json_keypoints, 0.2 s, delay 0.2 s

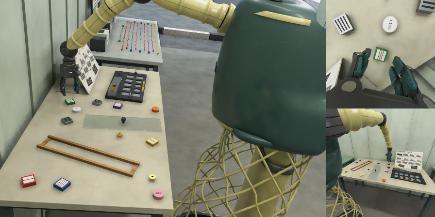R 926 -185 78, 0 0 -100, 69 72 0, 59. Base. Camera 233 1157 835, 12 -87 -48, -97 -20 13
{"arm": {"points": [925.8, -184.3, 198.2, 898.5, -213.6, 78.4, 953.2, -156.1, 78.1]}, "base": [0.0, 0.0, 0.000]}

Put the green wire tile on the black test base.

{"arm": {"points": [925.2, -184.6, 158.0, 897.9, -213.8, 38.1, 952.6, -156.4, 37.9]}}
